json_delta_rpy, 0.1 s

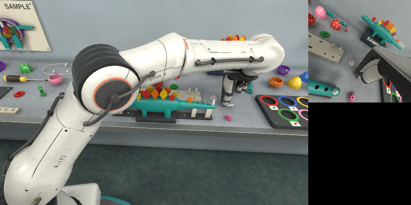R 390 -631 22, -4 1 -100, 94 -34 -4, 0, tips 21 56 176, 24 74 178, 9 62 96, -14 59 86, -31 57 78. Base. Camera -136 -269 491, 75 -10 -65, -12 -99 1

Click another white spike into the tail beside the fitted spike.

{"arm": {"position": {"x": -0.4, "y": 0.7, "z": -0.2}, "rotation": {"roll": -0.1, "pitch": -0.2, "yaw": 3.0}}}
